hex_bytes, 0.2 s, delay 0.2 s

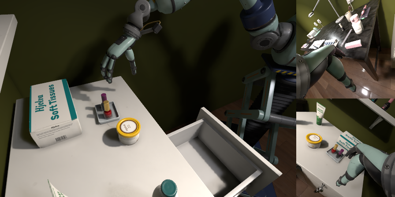R -78 298 487, 5 100 -6, -80 0 -60, 87, tips 15 -4 125, 21 98 125, 4 98 125, -12 99 122. L 567 312 108, 0 100 0, 27 0 96, 96, tips 15 12 123, 21 -106 124, 4 -106 125, -13 -107 122. Camera 1263, 4 64 77, 100 -6 0

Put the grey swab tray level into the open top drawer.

9269838177EF81F925168800800800800800800800800800800800800800800800800800800000800800800800800800800800800800800800
